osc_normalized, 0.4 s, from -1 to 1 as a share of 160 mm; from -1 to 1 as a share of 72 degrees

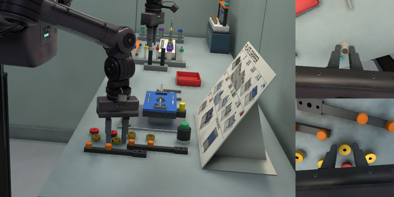R 431 -275 15, 0 0 -100, -92 -39 0, 33. L 441 304 183, 0 0 -100, -35 -94 0, 17. Base. Camera 653 -1411 525, -12 94 -32, 99 14 6

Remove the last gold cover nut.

[0.001, 0.004, 0.084, 0.000, 0.000, 0.000, 0.35, 0.000, 0.000, 0.000, 0.000, 0.000, 0.000, 1.00, 0.000, 0.000, 0.000]
